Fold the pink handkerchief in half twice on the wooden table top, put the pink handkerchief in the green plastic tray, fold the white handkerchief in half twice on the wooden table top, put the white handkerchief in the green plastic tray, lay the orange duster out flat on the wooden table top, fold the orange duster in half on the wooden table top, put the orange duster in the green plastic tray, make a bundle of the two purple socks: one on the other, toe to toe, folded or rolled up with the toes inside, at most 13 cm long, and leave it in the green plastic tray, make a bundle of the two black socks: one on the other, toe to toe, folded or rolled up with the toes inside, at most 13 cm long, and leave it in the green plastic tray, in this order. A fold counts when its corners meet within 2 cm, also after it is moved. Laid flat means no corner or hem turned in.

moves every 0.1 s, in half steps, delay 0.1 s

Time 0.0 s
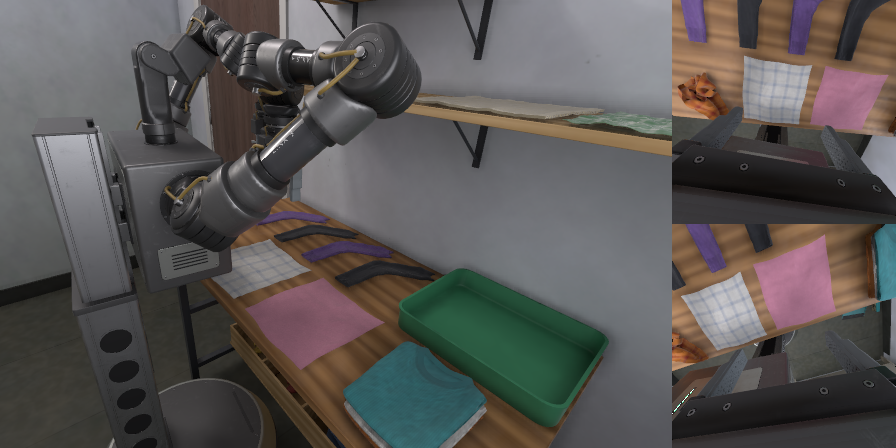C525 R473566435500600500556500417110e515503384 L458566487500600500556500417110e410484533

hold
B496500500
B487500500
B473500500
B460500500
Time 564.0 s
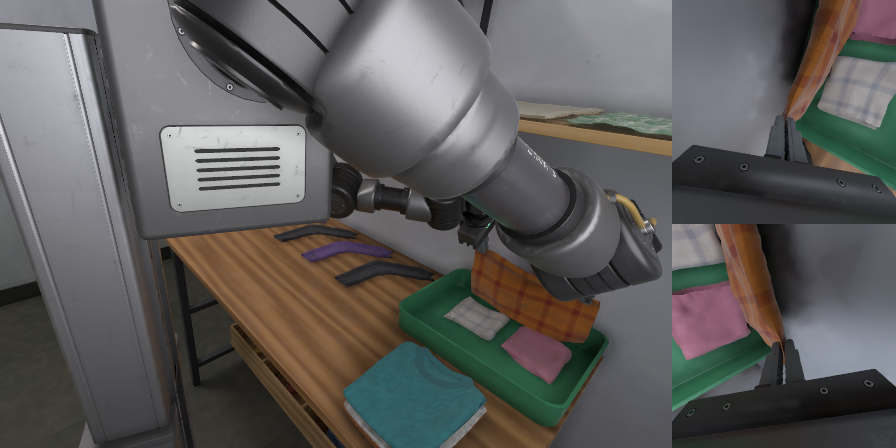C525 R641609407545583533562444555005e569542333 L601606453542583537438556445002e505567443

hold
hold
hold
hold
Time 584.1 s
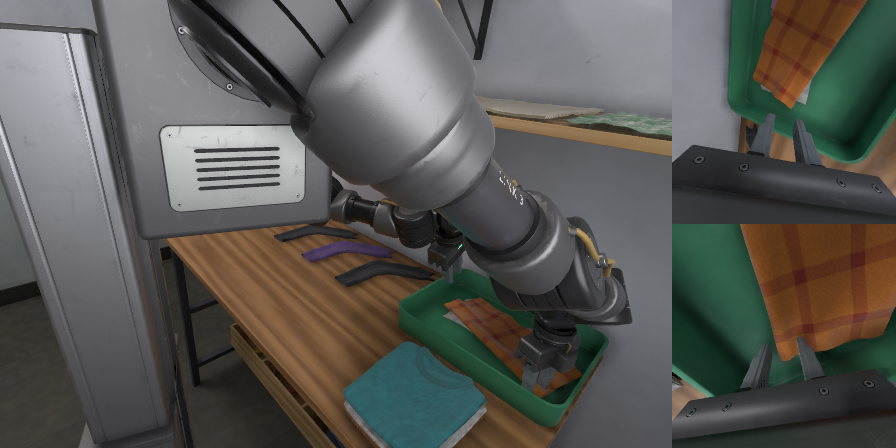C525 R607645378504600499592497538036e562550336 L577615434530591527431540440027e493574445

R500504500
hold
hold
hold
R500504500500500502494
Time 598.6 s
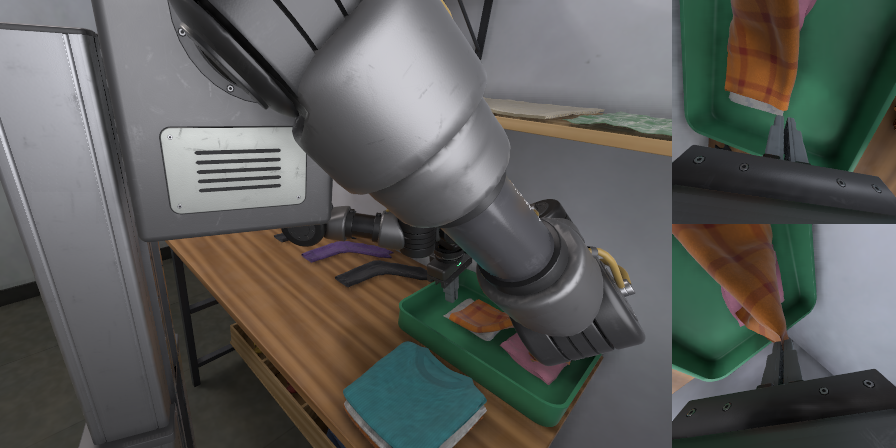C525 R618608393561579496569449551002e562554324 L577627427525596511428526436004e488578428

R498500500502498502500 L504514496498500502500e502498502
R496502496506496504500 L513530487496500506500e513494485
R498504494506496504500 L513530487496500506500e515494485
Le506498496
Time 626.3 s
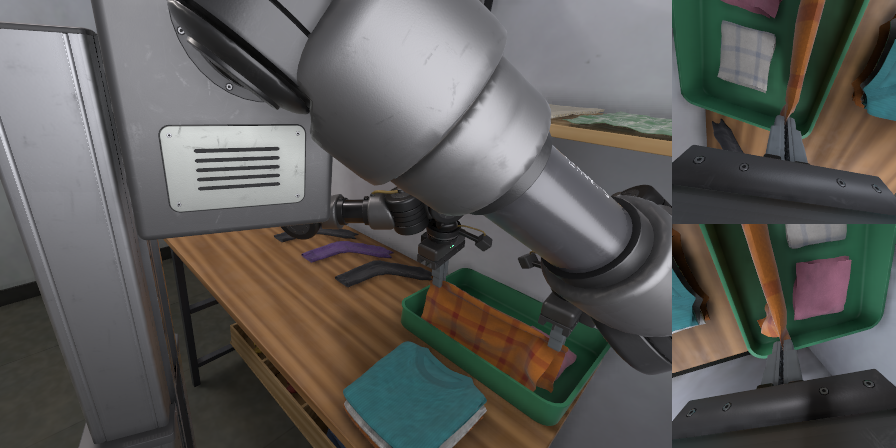C525 R607614375516598511574481565002e573543311 L566614422514598513426519435003e486578437

R511516511 L511516511
R513518513 L513518513
R517518515 L515520515
R519518515 L519520517502500498500
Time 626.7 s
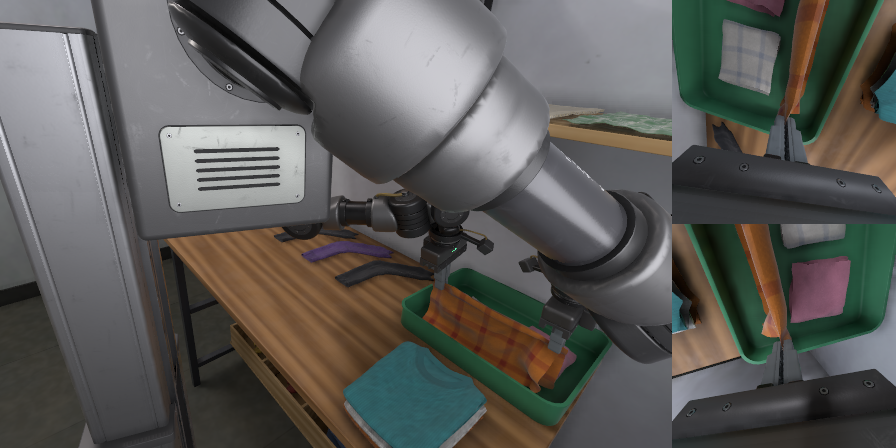C525 R610617378516598512574481565002e573542314 L568617424514598513426519435003e486578436

R519520517 L521520517
R521520517502500498500 L521520519
R519520517 L519520517
R519520517502500496500 L519518517502500498500
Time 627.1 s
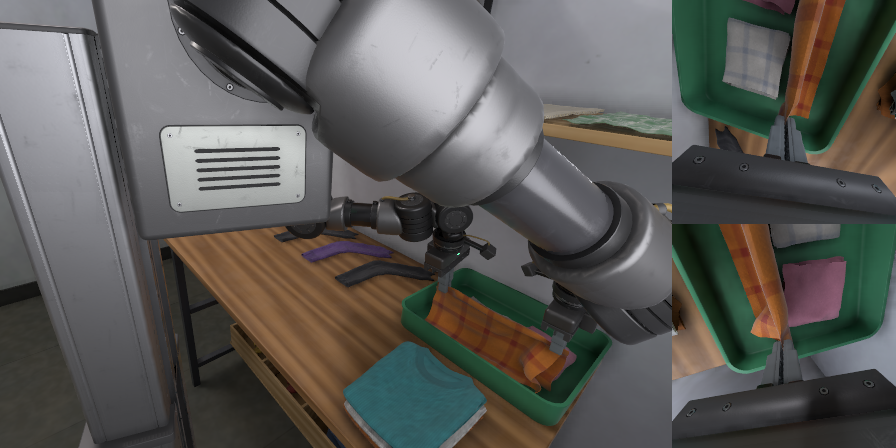C525 R614621381516598512573480565002e573542319 L572621428515598513426520435003e488577436

R517520515502500496500 L517518515502500496500
R515518513502500496500 L515518515504500496500
R513516511502500496500 L513518513502500496500
R511514511502500496500 L511514511502500496500
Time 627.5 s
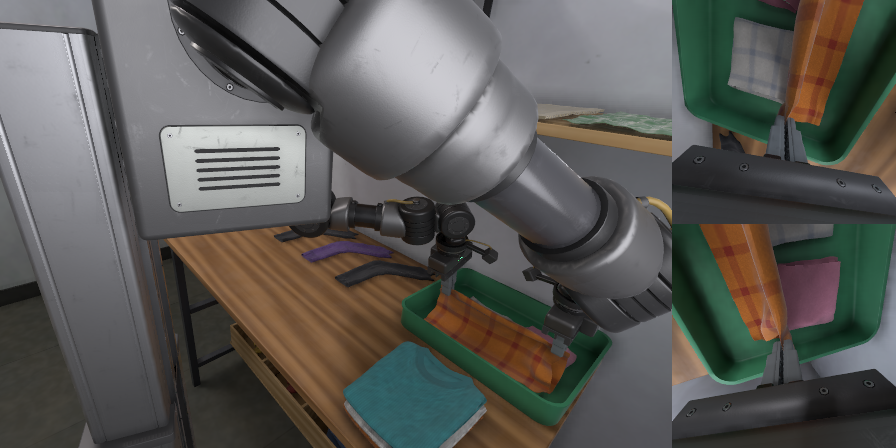C525 R617625384518597514573477564002e572542323 L576625431517597515427523436003e490577436

R509512509 L509512509502500496500
R508510506502500498500 L508510506
R508508506502500498500 L506510506502500498500
R504506504502500498500
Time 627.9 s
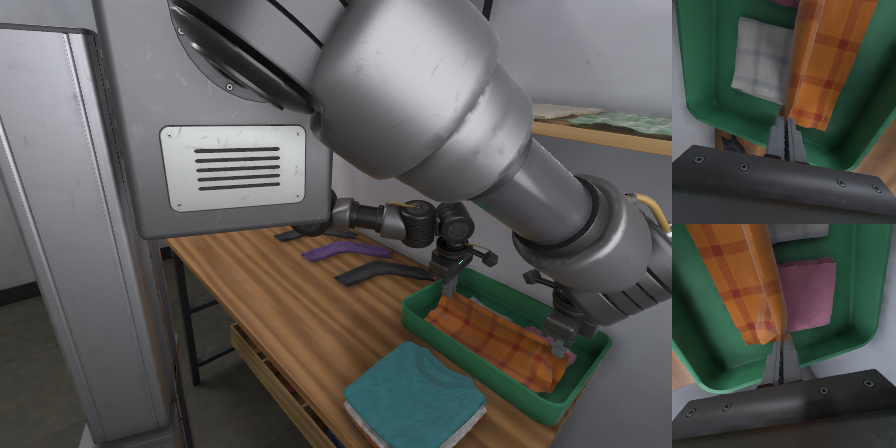C525 R619628386520597515573475564002e571542326 L578628433519597517427525436003e491576437

hold
L500500500
L500500500
hold
hold
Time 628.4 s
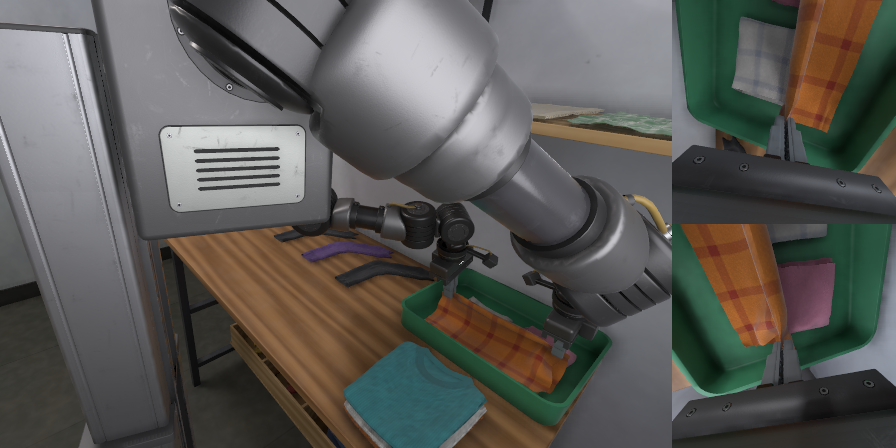C525 R619628386521597516572474564002e571542326 L578628433519597517427526436003e491576437

R502504502 L502502502
R506508504502500498500 L506506504502500498500
R508510506502500496500 L508510506504500496500
R509512509502500496500 L509512509504500496500
R511514511504500496500 L511514511502500496500
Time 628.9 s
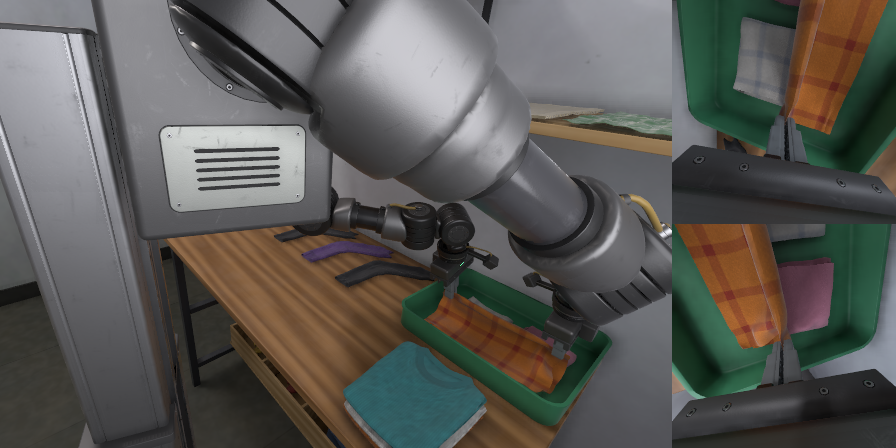C525 R620629387522596517572473563002e570543327 L579630434520596518428527437003e491576437

R513516513504500494500 L513516513502500494500
R515518513504500494500 L515518515504500494500
R517518517504500494500 L517518517506500494500
R519518517506500492500 L519518517506500492500
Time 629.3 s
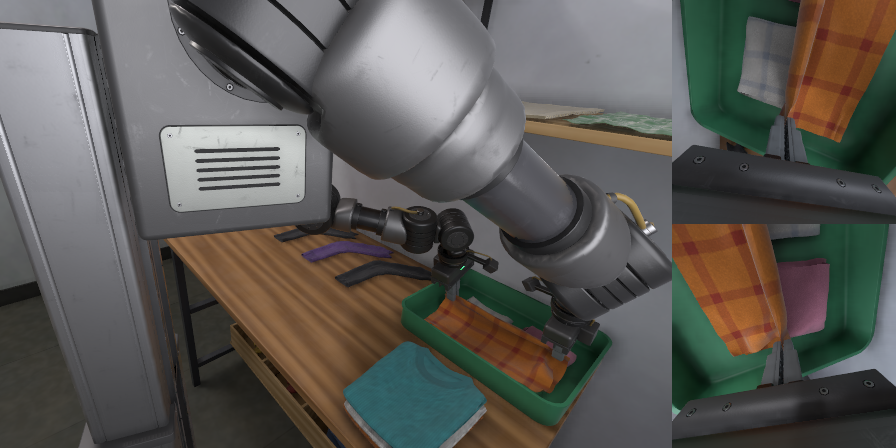C525 R623633389525595519571469563002e569543331 L581633436523595521429531437003e492575438

R519518517506500492500 L519518517506500492500
R517518515506500492500 L517518515506500492500
R517514515505500492500 L515514513504500494500
R515512511504500494500e483498539 L513512513504500494500
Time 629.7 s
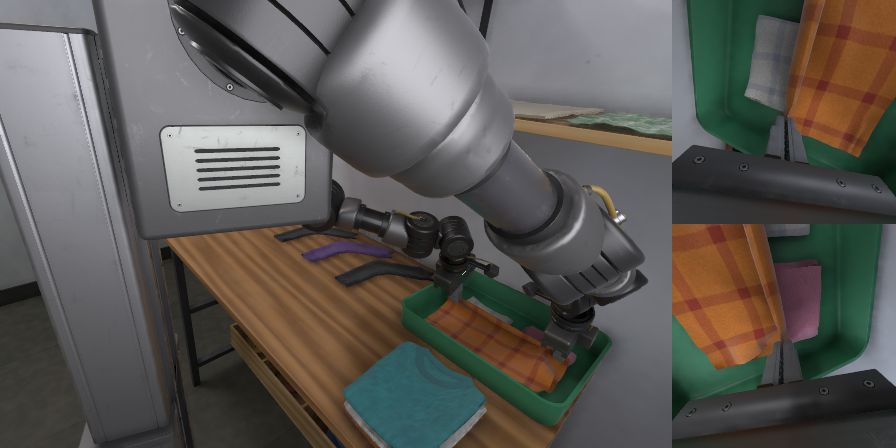C525 R627636393529593524570463561002e566543337 L585637440528593525430537439003e494574439

R515508513504500494500e483494541 L513508513504500494500
R513506511504500494500e486498531 L509508511
R509506509e489500519 L508506506502500496500
Re494502508 L504504504
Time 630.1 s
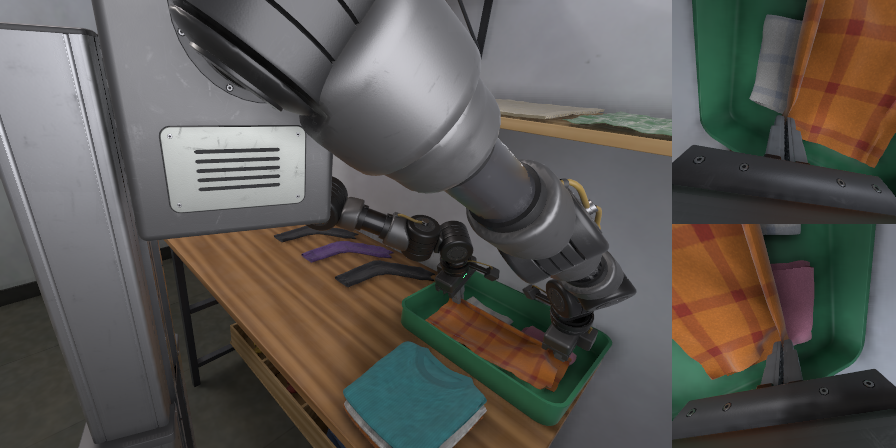C525 R630638396532591527568458560002e563543345 L588639442531591527432541440003e496573439

R498506500
R500502498 L500500500
hold
hold
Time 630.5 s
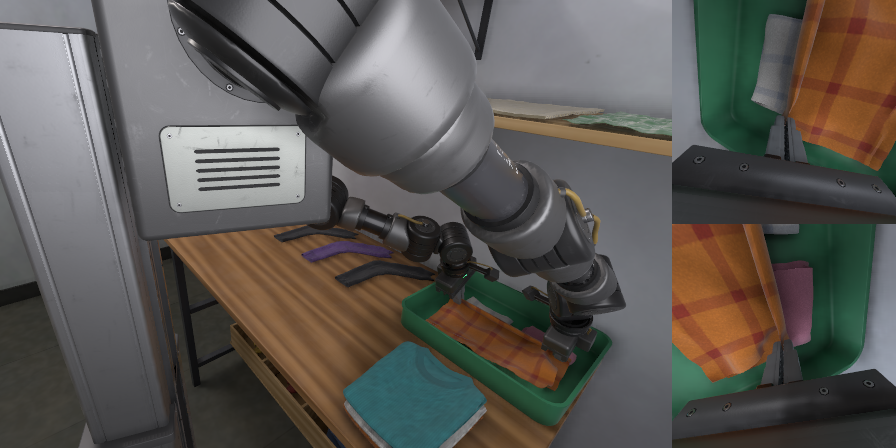C525 R630639396533591527568458560002e562543346 L588639443532591528432542440003e496573439

hold
R502498502502500498510 L502500502502500498510
R504498502502500498507e499514484 L504498502504500498507
R504500504504500496500e497520478 L504498504504500496500
R504500504504500496500e497520478 L504498502504500496500
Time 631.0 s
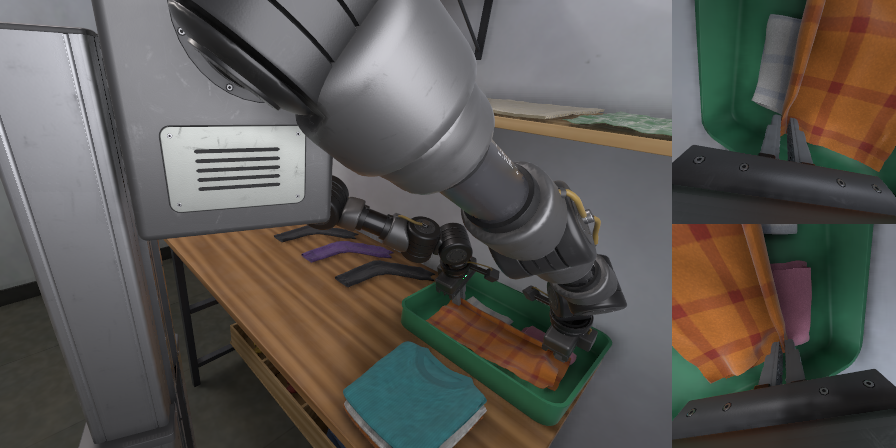C525 R630639396534590527568457560010e562545344 L589639443533590529432544441009e497573440

R504498504504500496505e497514484 L504500504502500496505
R504498502502500496500e499510490 L504500504502500496500
hold
R500500502
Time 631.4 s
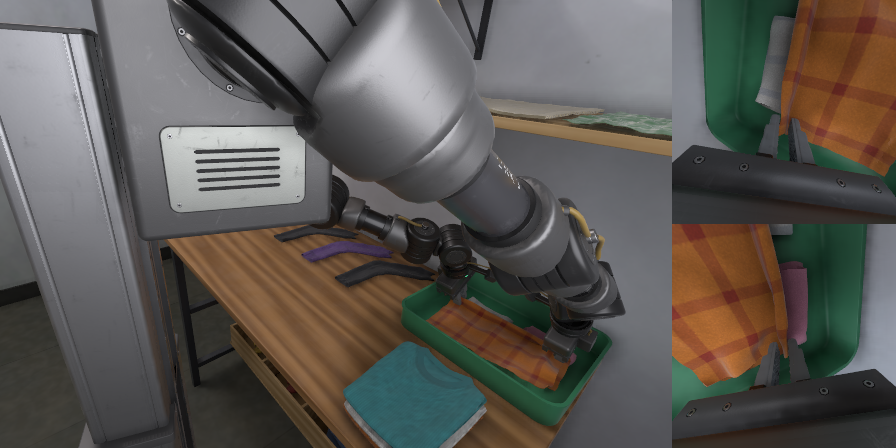C525 R631639397536589530567454558014e562547341 L590639444535589531434546441014e496573440

L500498500
hold
hold
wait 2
R508496506504500496507 L508496506504500496506
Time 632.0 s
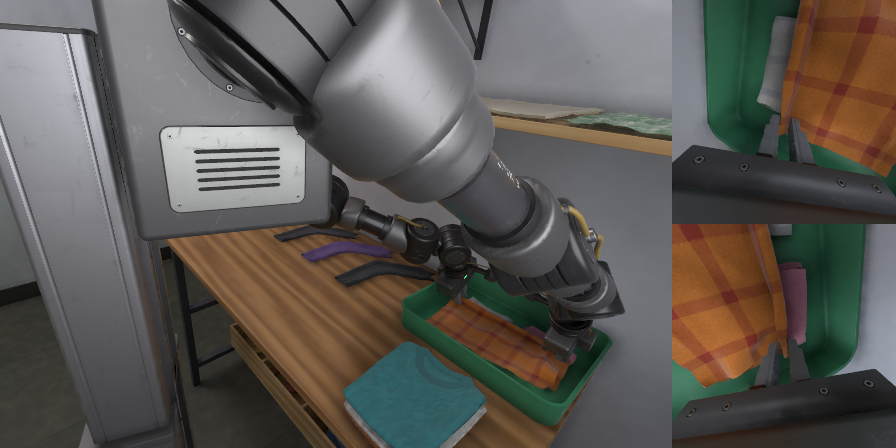C525 R631639397536588530566453558014e562547342 L590639444535588531434547442014e496573440

R513492511506500492513 L513494511506500494512
R515488511506500492500 L513490511506500492500
R510486507505500492500 L510486507505500492511
R504480504504500496500 L504478502
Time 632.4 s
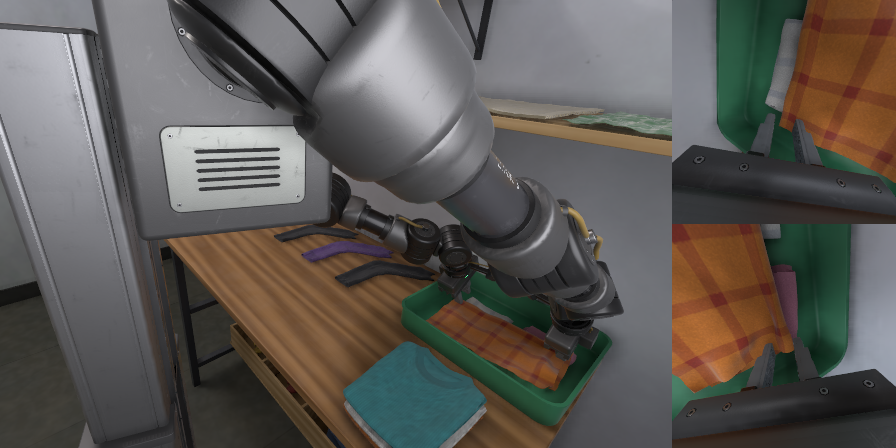C525 R634637399540586533564448557027e562547341 L592638446539586534436551443028e497572441

R498472500 L500470500502500498500
R500462498 L498464500
R498462496 L496462500
R494466496496500504503 L492466495496500504500
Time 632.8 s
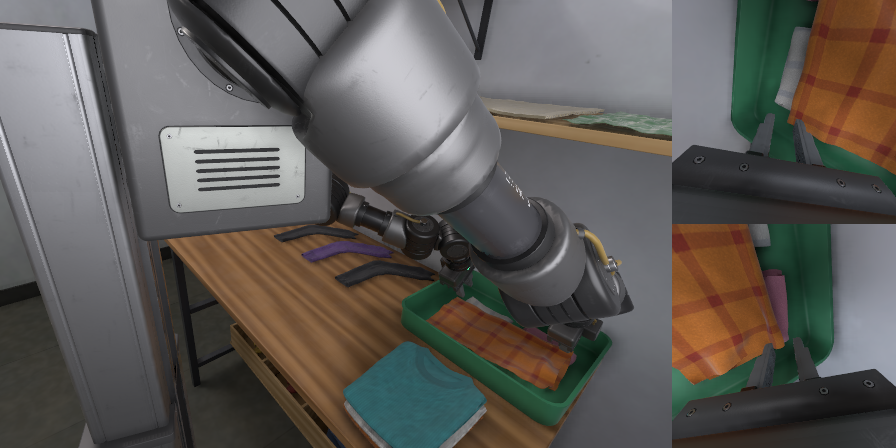C525 R634631399541585534564447556027e562551333 L592632446540585535436553444028e496572443

R487470491494500508500 L487470489494500508503
R475472482491500509500 L475474482491500511500
R466476472491500511500 L466474474491498511500
R460480465491500511500 L458480467491500511500
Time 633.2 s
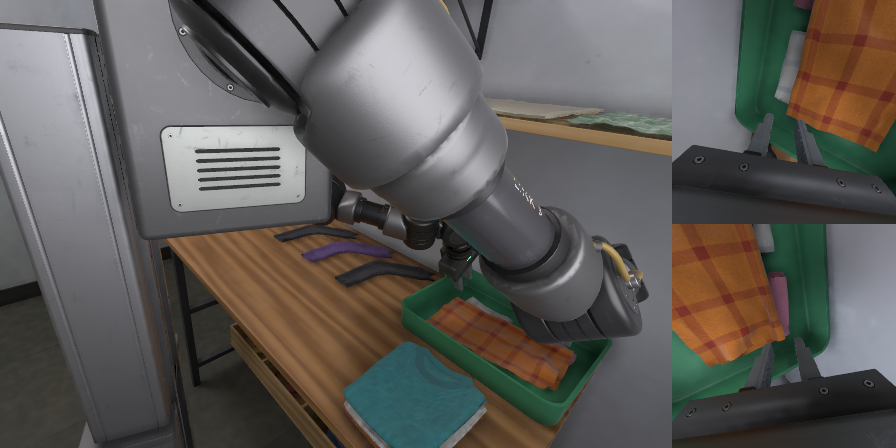C525 R629624395536589529567454559030e564552325 L588625442534589530433546441031e494573445

R456484463489500511500 L456484465491500511500
R458490465489500511500 L458492467489500511500
R464496470489500511503 L464496470489500511500
R468502472489498513500 L468500472489500511500
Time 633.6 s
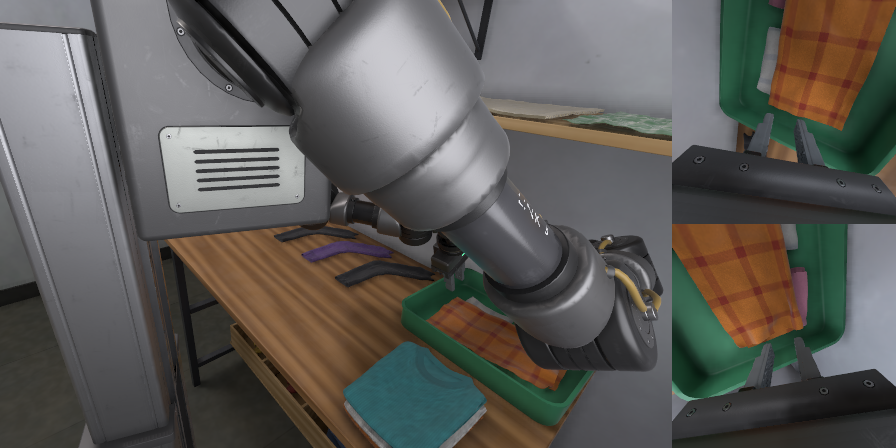C525 R622622389530592524569462561030e563554320 L580623436528593525431538439031e491575444

R469502476491498513500 L472500474491500511503
R473502478491500511500 L474502474491500511500
R473502478491500509500 L475502478491500509500
R477502481494500508500 L479502481494500508500
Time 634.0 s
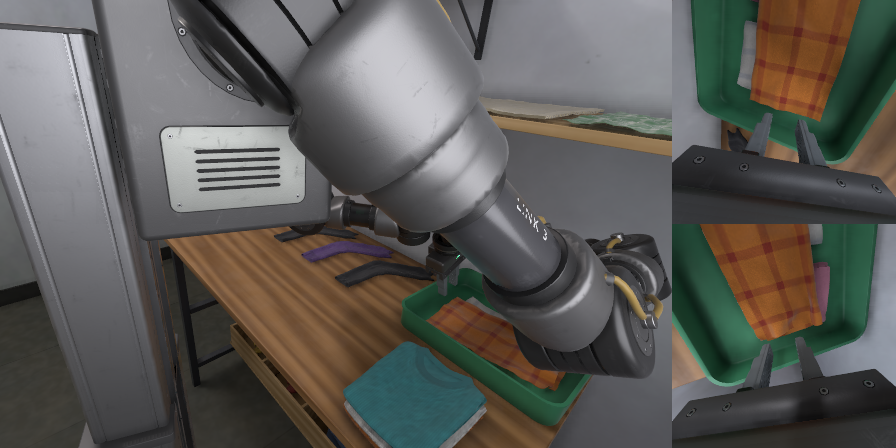C525 R616623384523596518572471563033e563555319 L574623431521596519428528437034e488577440

R479504483494500508500 L481504483494500508500
R483504485494500508500 L483504485495500508500
R485504489496500506500 L485504487496500506500
R491504491 L490504493
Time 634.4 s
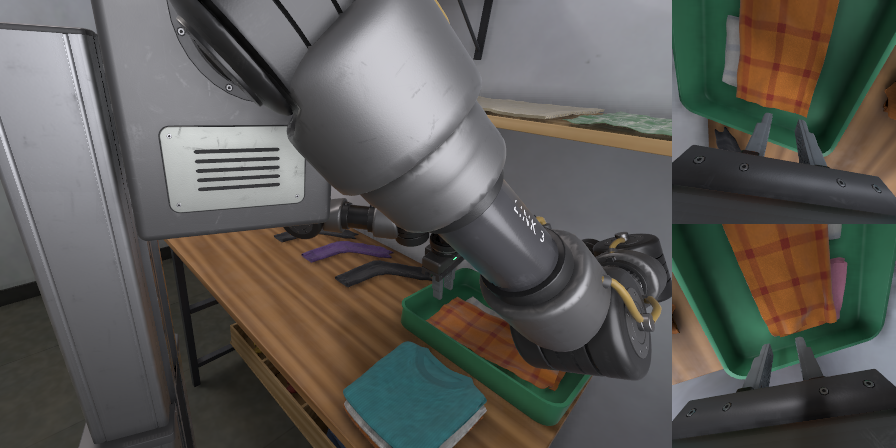C525 R612623381518597514573478565033e562555319 L571624428516598515427522436034e487578437

R496502496
L498500500
hold
L500500500
L504500502500500500497
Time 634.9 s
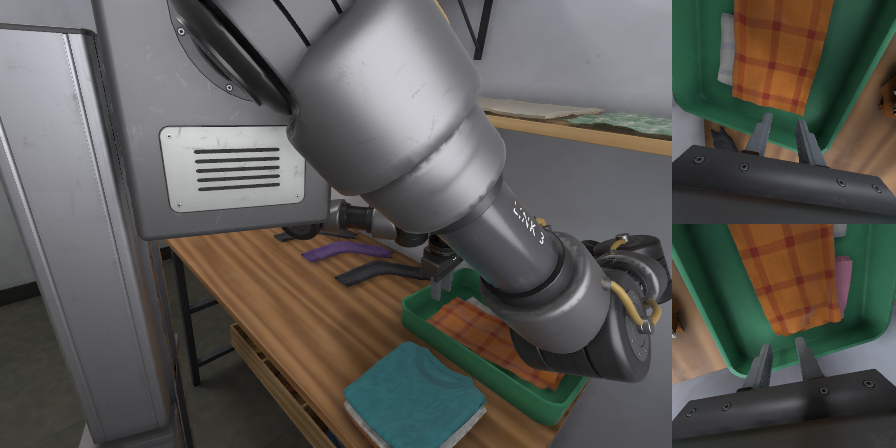C525 R612624380517598513573478565033e562556319 L570624427516598514427521435034e486578436

L511500509502500498500
L519502513502500496500
L523504517504500496496
L527506518504500494490
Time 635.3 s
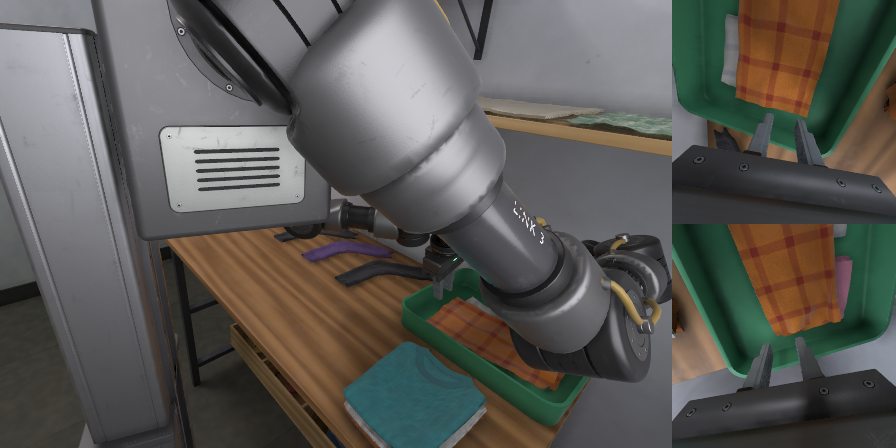C525 R612623380517598513573478565033e562556319 L572624429517597515427523436026e488577437

L529510522504500494500
L531514524505500492492
L535516524506500492500
L537518524508500493495
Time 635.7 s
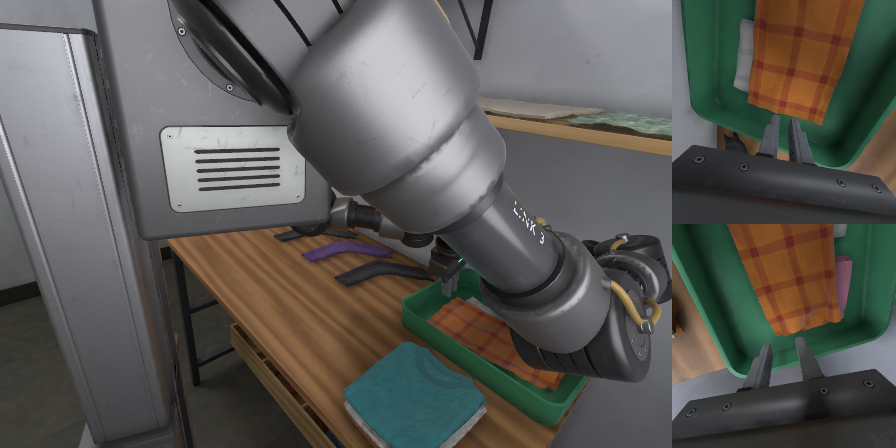C525 R612624380517598513573478565033e562556319 L577626433520596518428527436013e490576437

L535522524506500492500
L533526524506500492500
L531530522505500492500
L529532520502500494495e523488485
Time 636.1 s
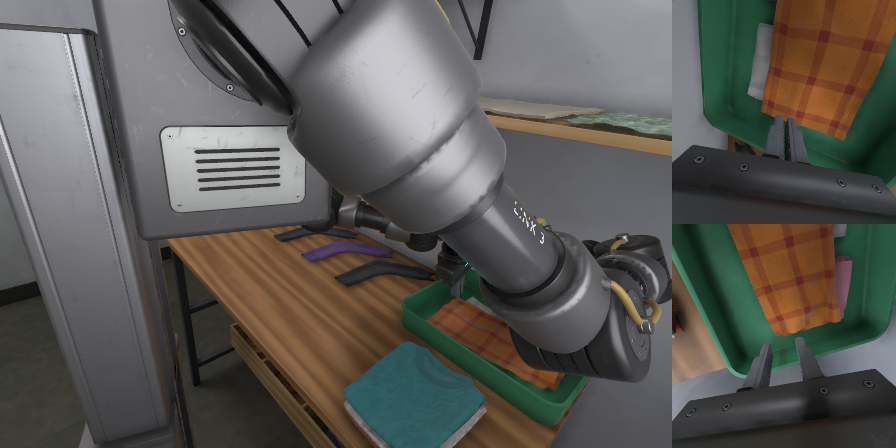C525 R612624380517598513573478565033e562556319 L584631438525594523429534438005e495574438

L525534518502500496500
L517532511
L510530507502500498500
L506524504
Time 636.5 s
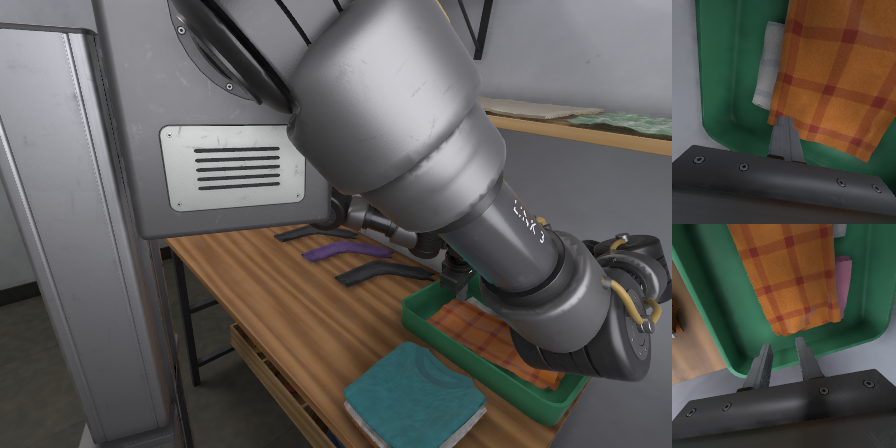C525 R612624380517598513573478565033e562555319 L589638441527593524430537439000e499571436

L502524504
L502516502
L500508500
hold
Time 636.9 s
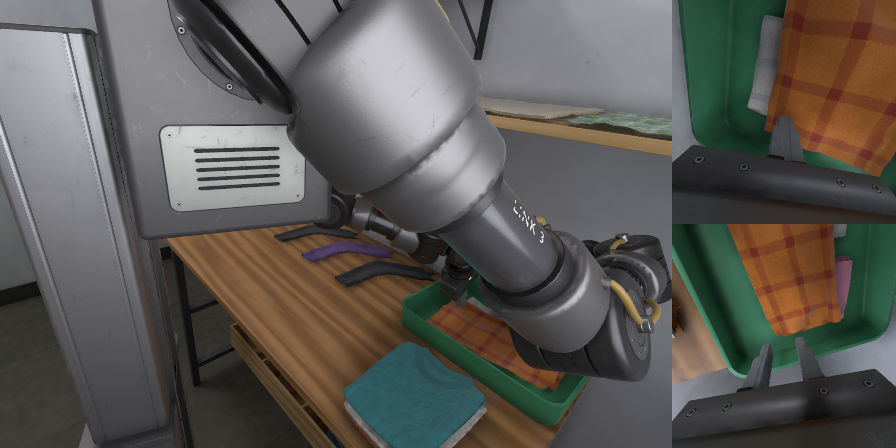C525 R612624380517598513573478565033e562555319 L590642442528593525431537439000e501570435

L500500500
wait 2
L502500502
L504500504
L508498506
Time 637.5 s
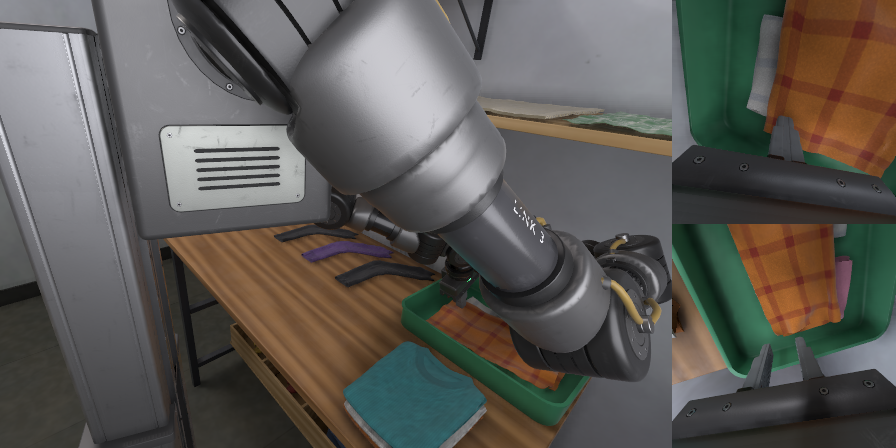C525 R612624380517598513573478565033e562555319 L591643442528593525430537439000e501570435

L510498507502500498500
L511500509
L509500509
L509498509
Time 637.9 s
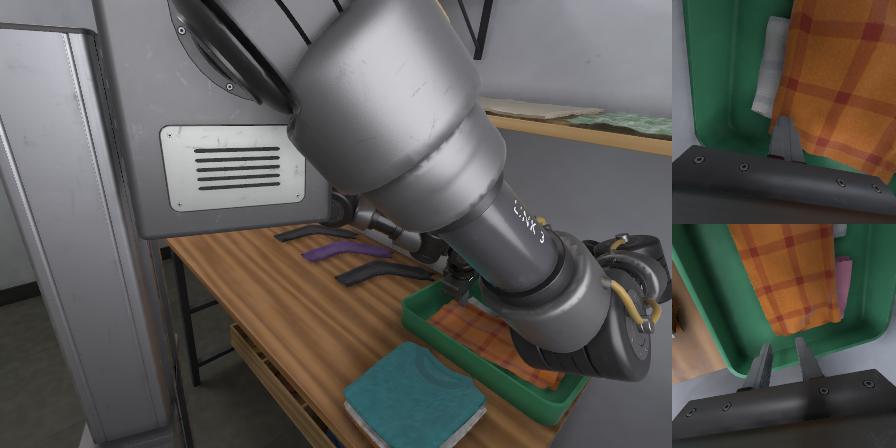C525 R612624380517598513573478565033e562555319 L592643444529592526431538439000e503569435

L509500509
L507500508500500498500
L506500506
hold
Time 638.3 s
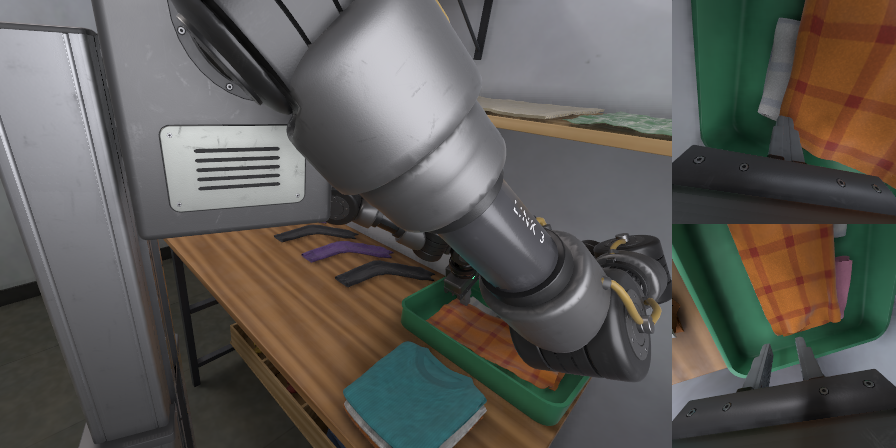C525 R612624380517598513573478565033e562555319 L594643445529592526431539439000e505567435

hold
hold
L496496498
L492492494
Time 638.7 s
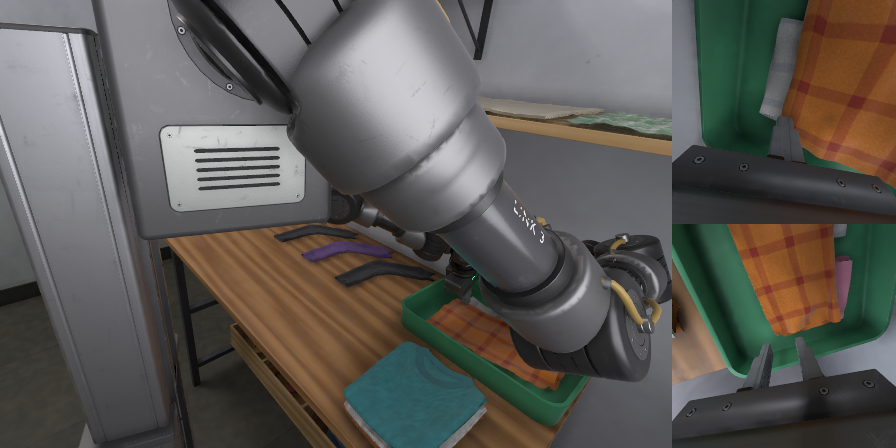C525 R612624380517598513573478565033e562555319 L595642446529592526431539439000e505567435

L489490489
L485494487500500502500
L485500487
L489506487498500502500
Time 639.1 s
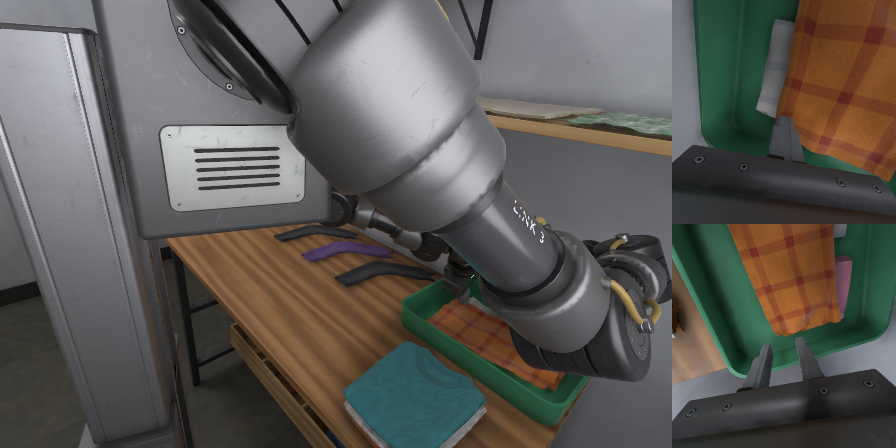C525 R612623380517598513573478565033e562555319 L592641444529592526431538439000e502569435

L494510494
L498512498
hold
L502502500
